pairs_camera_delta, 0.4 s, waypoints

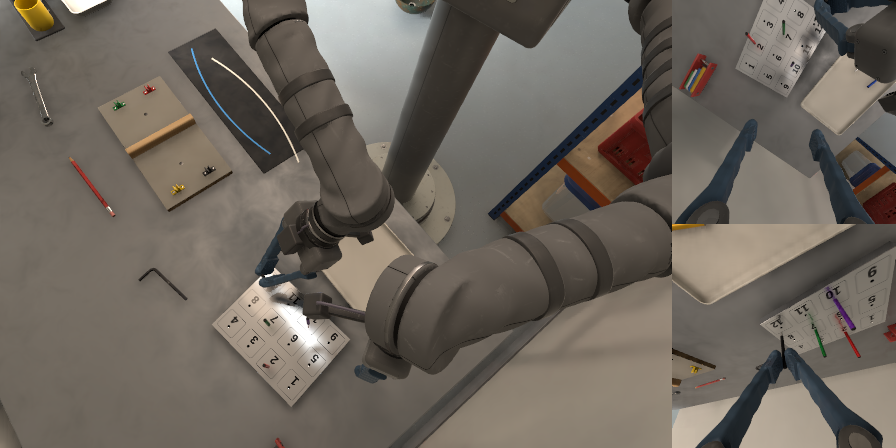R -115 86 684, -58 49 65, 38 87 -32, 5. L 62 164 572, -4 36 93, 38 -86 35, 82. Camera 760, 5 -36 -93

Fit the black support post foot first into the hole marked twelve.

R: position x=+0 y=+1 z=+2 rotation rx=+0.2 ry=-0.1 rz=-0.2 grip=-5 | L: position x=+0 y=+0 z=+0
